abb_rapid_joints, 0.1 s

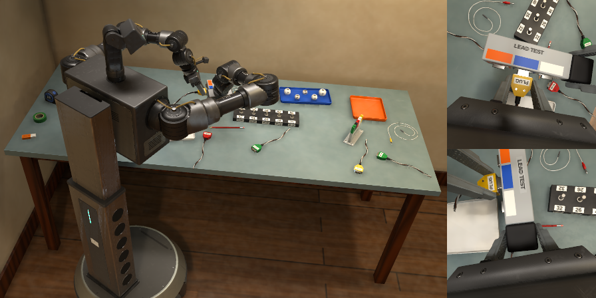R joints 95 29 -103 110 -55 -13 -62, 556 -95 160, 31 35 -88, 76 -65 1, 56. L joints 87 16 -86 93 -70 -17 -62, 594 19 168, 32 -31 -89, -71 -71 -1, 39. Torso joints 749. Base. Camera -967 -1160 1524, 62 42 -66, 59 -81 4
T_ROB_R: MoveAbsJ [95.3,29.2,-102.8,109.7,-54.7,-13.2,-61.9], vmax, fine, tool0;
T_ROB_R: g_MoveTo 56.3;
T_ROB_L: MoveAbsJ [86.7,15.7,-86.0,93.0,-70.2,-17.0,-61.9], vmax, fine, tool0;
T_ROB_L: g_MoveTo 38.9;
Set_torso [748.9];
Set_base [0.0,0.0,0.0];

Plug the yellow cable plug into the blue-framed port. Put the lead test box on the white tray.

T_ROB_R: MoveAbsJ [94.9,29.7,-102.2,108.7,-52.4,-9.6,-69.1], vmax, fine, tool0;
T_ROB_R: g_MoveTo 45.4;
T_ROB_L: MoveAbsJ [86.4,14.0,-85.9,93.1,-70.4,-20.3,-56.2], vmax, fine, tool0;
T_ROB_L: g_MoveTo 29.0;
